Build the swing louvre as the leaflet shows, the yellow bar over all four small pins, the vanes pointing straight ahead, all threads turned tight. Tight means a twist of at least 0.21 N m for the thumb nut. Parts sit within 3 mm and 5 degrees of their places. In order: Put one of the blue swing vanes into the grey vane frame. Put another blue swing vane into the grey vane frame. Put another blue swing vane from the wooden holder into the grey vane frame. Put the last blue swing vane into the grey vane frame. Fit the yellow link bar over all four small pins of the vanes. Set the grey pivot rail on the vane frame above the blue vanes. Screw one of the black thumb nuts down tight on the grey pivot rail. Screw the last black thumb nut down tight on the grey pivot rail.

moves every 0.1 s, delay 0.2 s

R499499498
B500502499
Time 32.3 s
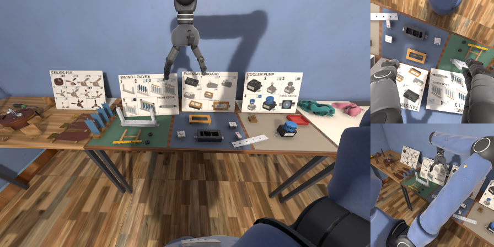C542 R501550396500600500403500478152t500408677i515590678m485590678e593450332

B502508495
B503515489
R497498499 B505523484
B507531479
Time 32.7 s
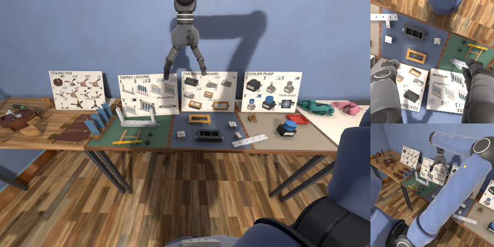C542 R501550396499600500403499478152t500408677i515590678m485590678e592450332

B509539474
B510545469
B511551465
B513557461
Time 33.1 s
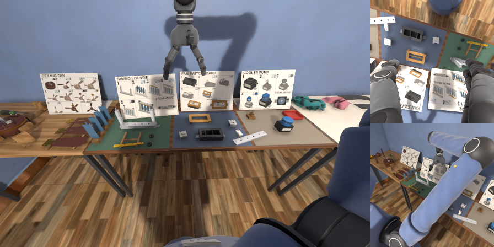C542 R501550396500600500403500478152t500408677i515590678m485590678e593450333

B515561458
B516565456
B516568454
B516570452
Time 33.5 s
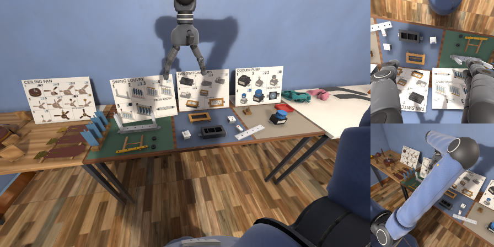C542 R501550396500600500403500478152t500408677i515590678m485590678e594450334

B517571451
B518572451
B517570452
B517569452
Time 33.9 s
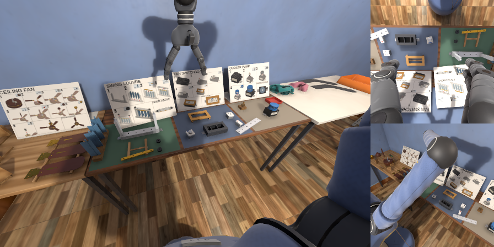C542 R501550396500600500403500478152t500408677i515590678m485590678e594451334

B516567454
B515564457
B514559460
B513554463
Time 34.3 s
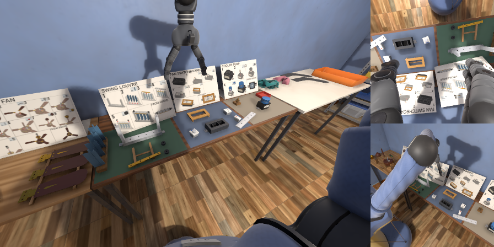C542 R501550396500600500403500478152t500408677i515590678m485590678e595451334

B511548467
B509542472
B508535476
B506528481
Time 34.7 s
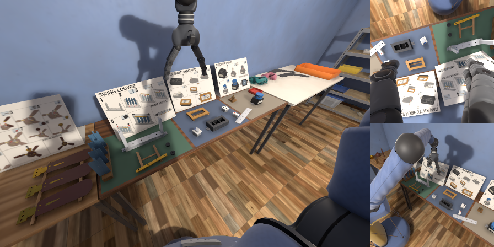C542 R502550396500600500403500478152t500408677i515590678m485590678e595451333

B504520486
B502512492
hold
hold
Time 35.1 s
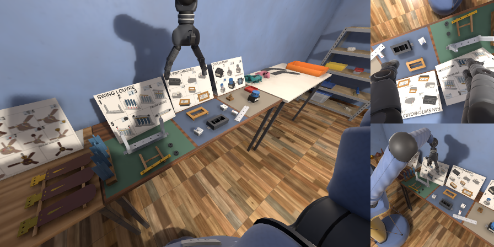C542 R502550396500600500403500478152t500408677i515590678m485590678e594451332

hold
hold
hold
hold
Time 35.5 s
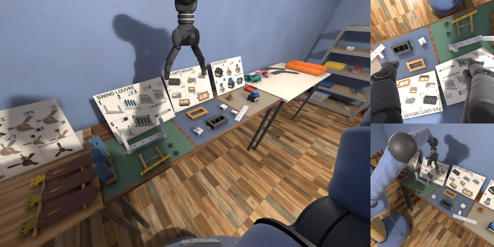C542 R501550396500600500403500478152t500408677i515590678m485590678e593451332

hold
hold
hold
hold
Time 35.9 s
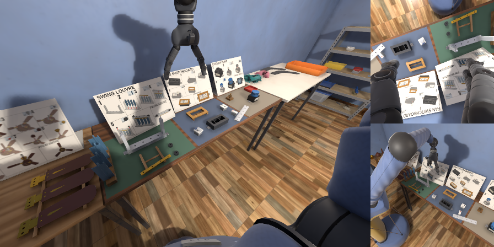C542 R501550396500600500403500478152t500408677i515590678m485590678e593450332

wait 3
R498498497
R498497497
hold
hold
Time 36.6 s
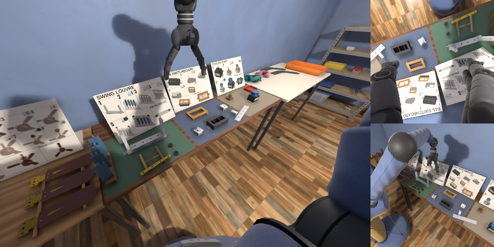C542 R501550396500600500403500478152t500408677i515590678m485590678e593450332

hold
R491503491500492500500t500506500i500494500m500494500
R482507483500484500500t500512500i500488500m500488500
R472510474500475500500t500511500i500489500m500489500
R466513467500468500500t500509499i500490499m500490499e484496501
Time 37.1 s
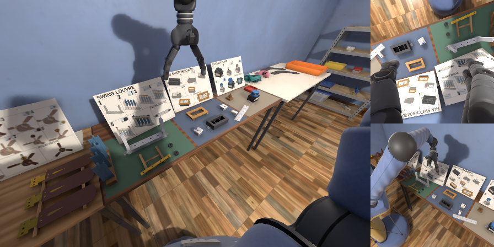C542 R500550395500600500404499474152t500410677i515589678m485589678e592450332

R463515464500465500500t500507499i500490499m500490499e481495500
R463515464500464500500t500506500i500489500m500489500e480496502
R463515464500464501500t500506500i500488500m500488500e479497503
R464515465499465501500t500507500i500488500m500488500e478497503
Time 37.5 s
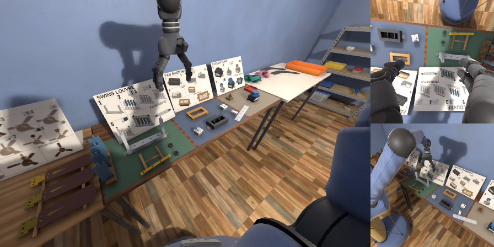C542 R487556383500600500423500436127t500423677i515573678m485573678e585448332

R463515465499465501500t500508500i500488500m500488500e476498503
R463515465499465501500t500508500i500488500m500488500e474499503
R463515464500464501500t500508500i500488500m500488500e472498502
R463515464500465501500t500509500i500488500m500488500e471498502
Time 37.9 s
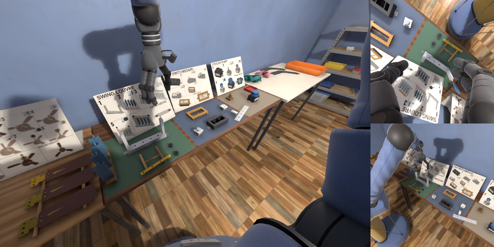C542 R472563368501600500466500406104t500432677i515559678m485559678e574446332

R463515464499465501500t500510500i500490500m500490500e468499501
R463515465499464501500t500510500i500495500m500495500e467499500
R463515466500464501500t500509500i500496500m500496500e466499498
R463515465500465501500t500511500i500498500m500498500e464499497
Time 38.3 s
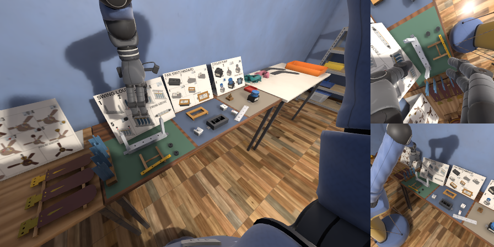C542 R456570353501600500517500402080t500442677i515545678m485545678e560444331

R463515464499465501500t500504500i500495500m500495500e463500496
R463515464499465501500t500502500i500499500m500499500
R464515465500465501500t500503500i500498500m500498500
R464515466500465501500t500510499i500495499m500495499
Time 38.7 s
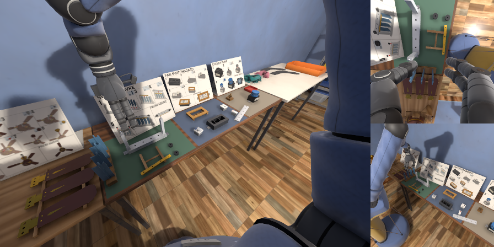C542 R441577339501600500565500424065t500454677i515541678m485541678e543443329

R464515466499465501500t500501500i500501500m500501500e459502488
R463516466499465501500t500501500
R467519469500465501500t500498500
R472523473500465501500i500502500m500502500
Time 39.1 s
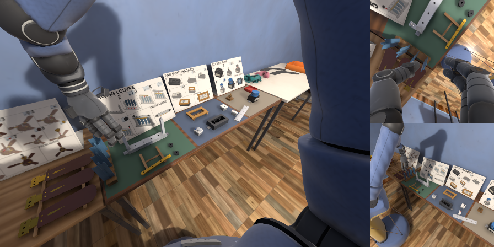C542 R426584325501600500594499466056t500459676i515538678m485538678e525443324

R481528481500468501500e468508493
R489529489499472501500e474509496
R495523494499479501500
R498515498500487501500
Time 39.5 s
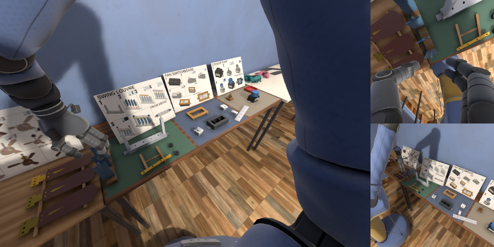C542 R415594314501600500599499516061t500457676i515541678m485541678e509445318

R500507499
R500502499500499501500
R500499499
hold
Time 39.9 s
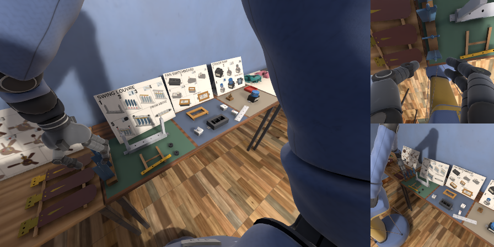C542 R413602313500600500593500537061t500457676i515541678m485541678e503447318

hold
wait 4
R501499499
hold
hold
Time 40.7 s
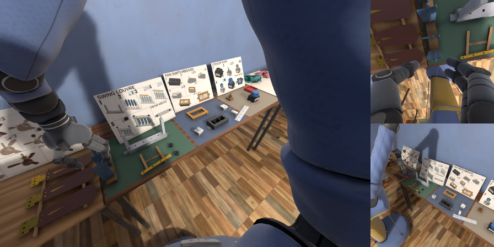C542 R413602313500600500593500537061t500457676i515541678m485541678e504447318

R500500499
hold
hold
hold
hold
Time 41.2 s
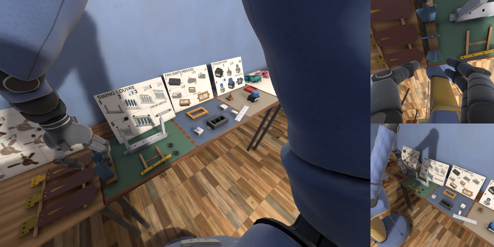C542 R413602313500600500593500537061t500457676i515541678m485541678e504447318

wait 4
R500508499
R500518499
R500526499
R500527499
R500522499e486512505
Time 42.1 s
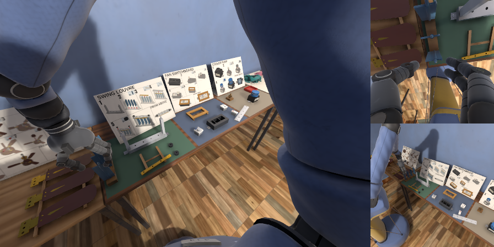C542 R413607313500600500593500537061t500457676i515541678m485541678e502449320

R500514499e489507501
R500506498e494504501
Re498503502
hold
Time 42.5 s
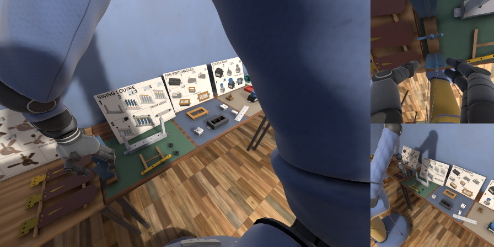C542 R414616313500600500593500537061t500457676i515541678m485541678e497454322

hold
Rt500508500i500492500m500492500
Rt500512500i500488500m500488500
Rt500512500i500488500m500488500
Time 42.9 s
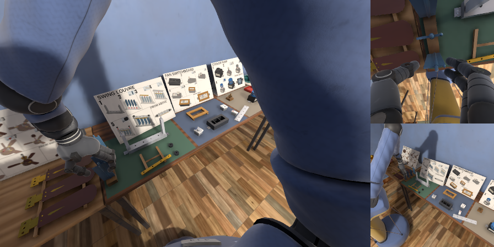C542 R413616313500600500593500537061t500457676i515541678m485541678e496454322

Rt500503500i500498500m500498500
Rt500508498i500494498m500495498
Rt500515495i500487496m500490497
Rt500517495i500485496m500488497
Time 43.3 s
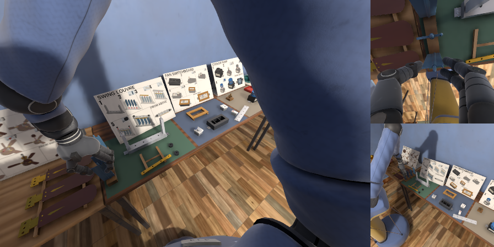C542 R413616313500600500593500537043t500467677i515534678m485531678e497454322

Rt500516495i500482496m500490498
Rt500514496
Rt500512497i500483496m500498500
Rt500509498i500484497m500501501
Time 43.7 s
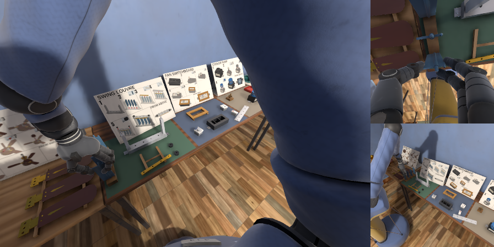C542 R414616313500600500593500537032t500472675i515535678m485519675e497454322

R500495499t500507498i500486497m500503501
R500488499t500506498i500487497m500504501
R500480499500501500500t500505499m500504501
R500475499500504499500t500504499i500488498m500504501
R501470502500509499500i500486497
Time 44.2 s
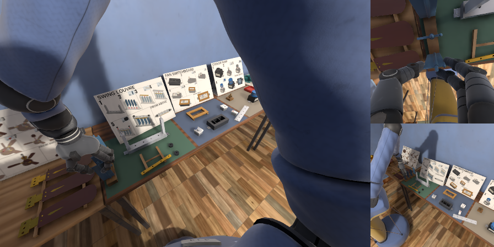C542 R414614313500600500593500537034t500471676i515535679m485520676e498453322

R504466506500514500500i500487497m500501500
R507465511500518500500
R510469515500519500500t500507498e525490502
R514476521500519499500
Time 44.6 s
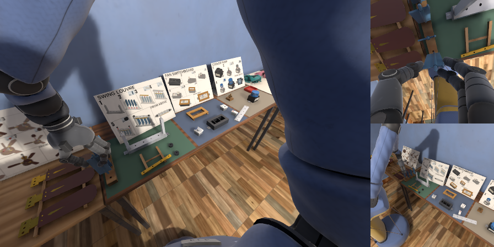C542 R414602314500600500597500525036t500469676i515533679m485524676e506448321

R516483526500519499500
R519490531500519500500
R522495537500518500500
R525497540500519499500e525504515
